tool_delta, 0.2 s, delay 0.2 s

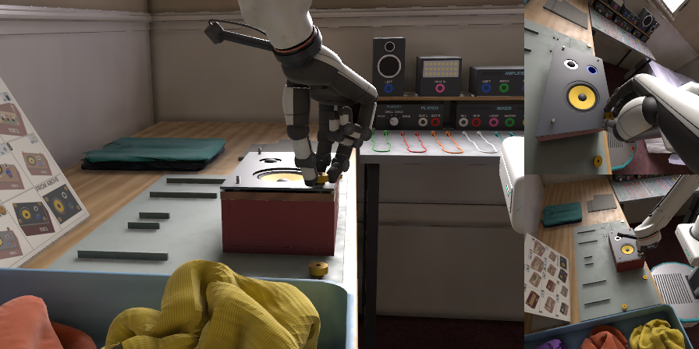R 80 211 920, -1 100 1, 65 0 76, 14, tips 22 49 175, 34 85 177, 8 85 177, -14 58 84, -31 58 76. Base. Camera 347, 0 23 97, 100 2 0

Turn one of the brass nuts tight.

R502501501499499608486t499517495i498491497m500492497r500503496l500502496 B500500500
